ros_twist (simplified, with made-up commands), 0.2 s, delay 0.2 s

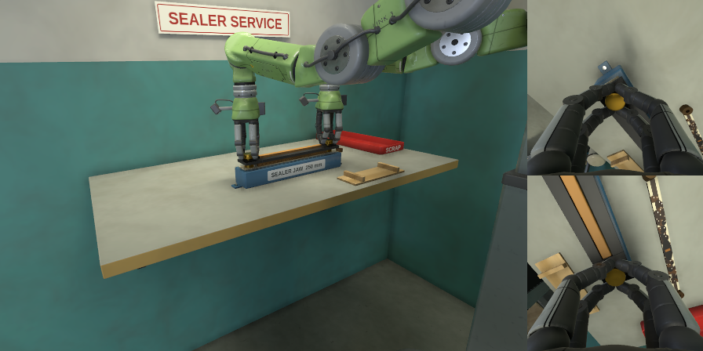R 466 -10 86, 0 0 -100, 93 -36 0, 0, tips 19 -7 146, 18 8 146, -18 9 146, -18 -8 146. L 463 270 86, -1 0 -100, 82 -57 0, 0, tips 19 7 146, 18 -8 147, -18 -7 146, -18 9 147. Base. Camera -249 625 288, 83 -46 -32, -50 -87 -4

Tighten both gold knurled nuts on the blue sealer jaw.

right_twist: {linear: {x: 0.000, y: 0.000, z: 0.000}, angular: {x: 0.00, y: -0.01, z: -2.03}}
right_gripper: {position: 0.000}
right_thumb: {thumb_x: 0.000, thumb_y: 0.000, thumb_z: 0.000}
right_index: {index_x: 0.000, index_y: 0.000, index_z: 0.000}
right_middle: {middle_x: 0.000, middle_y: 0.000, middle_z: 0.000}
right_ring: {ring_x: 0.000, ring_y: 0.000, ring_z: 0.000}
left_twist: {linear: {x: 0.000, y: 0.000, z: 0.000}, angular: {x: 0.00, y: 0.01, z: -2.02}}
left_gripper: {position: 0.000}
left_thumb: {thumb_x: 0.000, thumb_y: 0.000, thumb_z: 0.000}
left_index: {index_x: 0.000, index_y: 0.000, index_z: 0.000}
left_middle: {middle_x: 0.000, middle_y: 0.000, middle_z: 0.000}
left_ring: {ring_x: 0.000, ring_y: 0.000, ring_z: 0.000}
cmd_vel: {linear: {x: 0.000, y: 0.000}, angular: {z: 0.00}}
